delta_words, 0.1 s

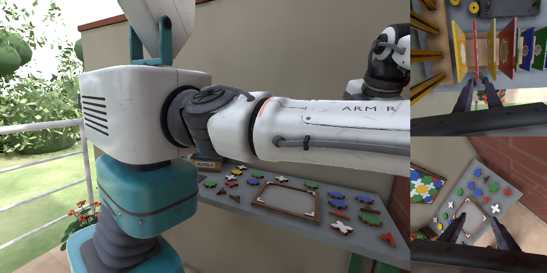R 380 137 487, 14 88 45, 7 45 -89, 70. L -436 348 1179, 0 100 0, -41 0 -91, 28. Base. Camera 390, 0 22 98, 100 -2 0

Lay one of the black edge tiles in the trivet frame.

R right 0 L down 12 B500500500
